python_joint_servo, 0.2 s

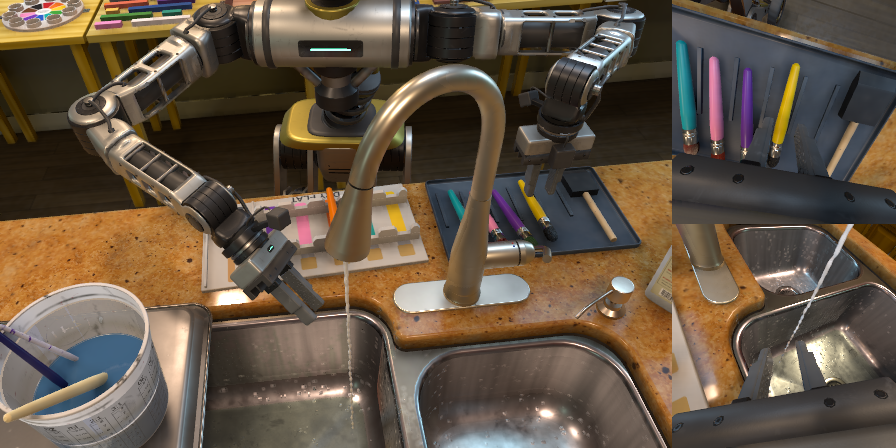R joints 82 34 -89 90 -88 36 -38, 558 -1 956, 36 69 -62, 92 -17 35, 30. L joints 105 96 -96 129 95 -98 45, 288 377 970, 0 0 -100, -19 98 0, 27. Torso joints 385. Base. Camera 1045 102 1626, -70 -8 -71, -8 100 -4
right.servo_j([1.432, 0.594, -1.546, 1.571, -1.538, 0.626, -0.655])
right.gripper.move(0.030)
left.servo_j([1.839, 1.673, -1.667, 2.257, 1.660, -1.715, 0.783])
left.gripper.move(0.027)
torso.move(0.385)
base.move(0.000, 0.000, 0.000)

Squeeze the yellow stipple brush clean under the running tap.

left.servo_j([1.788, 1.685, -1.705, 2.270, 1.607, -1.646, 0.789])
